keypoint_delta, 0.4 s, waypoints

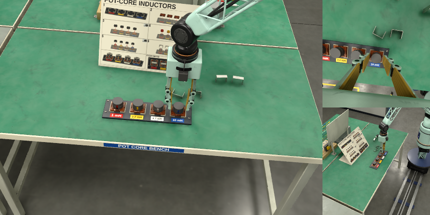R 115 1005 971, 0 100 0, 100 0 -6, 56. Base. Camera 1065, 3 73 68, 100 -5 0

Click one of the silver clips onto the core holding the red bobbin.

R523470516494501501504500499 B500500500
